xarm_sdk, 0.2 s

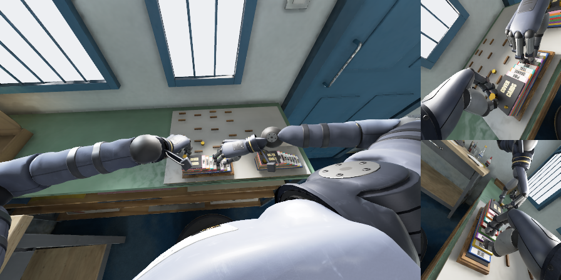R 336 -174 63, 12 32 -94, 31 89 34, 15, tips 15 32 124, 24 61 125, 6 62 125, -10 40 66, -21 39 59. L 402 -39 104, 0 1 -100, -66 75 1, 9, tips 16 -34 124, 24 -57 125, 6 -58 124, -10 -40 64, -21 -39 57. Base. Head -23 55. Camera 115 -29 597, 53 -22 -82, -39 -92 0
right.set_servo_cartesian([336.1, -173.6, 63.1, 160.0, 0.5, 160.6])
right.set_gripper_position(129)
right.move_thumb(15.0, 32.0, 124.1)
right.move_index(24.2, 61.5, 125.3)
right.move_middle(6.4, 61.6, 125.5)
right.move_ring(-9.9, 40.3, 65.7)
right.move_little(-21.4, 39.3, 59.3)
left.set_servo_cartesian([402.5, -38.9, 103.6, 179.6, 0.5, -138.7])
left.set_gripper_position(82)
left.move_thumb(16.0, -33.5, 123.7)
left.move_index(24.0, -57.2, 125.5)
left.move_middle(5.8, -58.3, 124.4)
left.move_ring(-9.9, -40.2, 63.6)
left.move_little(-21.0, -39.4, 57.3)
base.move(0.0, 0.0, 0.0)
head.move(-22.9, 54.9)

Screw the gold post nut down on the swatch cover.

right.set_servo_cartesian([336.5, -172.4, 58.9, 160.5, 0.2, 160.7])
right.set_gripper_position(175)
right.move_thumb(14.6, 31.4, 124.6)
right.move_index(23.6, 61.9, 124.9)
right.move_middle(6.8, 72.2, 129.2)
right.move_ring(-10.2, 40.4, 65.7)
right.move_little(-21.0, 39.4, 59.3)
left.set_servo_cartesian([404.1, -38.1, 103.9, 179.7, 0.0, -160.6])
left.set_gripper_position(0)
left.move_thumb(16.4, -46.8, 119.5)
left.move_index(21.9, -47.7, 121.5)
left.move_middle(5.8, -50.8, 121.4)
left.move_ring(-9.9, -40.2, 60.7)
left.move_little(-20.0, -39.3, 55.0)
